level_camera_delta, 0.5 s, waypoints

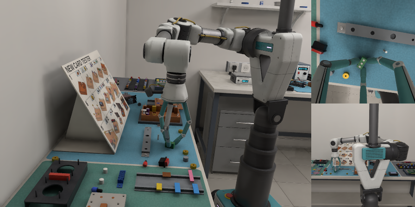R 72 377 769, 0 100 1, 37 0 93, 18, tips 0 -16 200, 13 9 199, -12 8 199. Base. Camera 398, 2 31 95, 100 -6 0

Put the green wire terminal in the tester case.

R500487500500500500482t500508498i493494498m507494498 B500500500
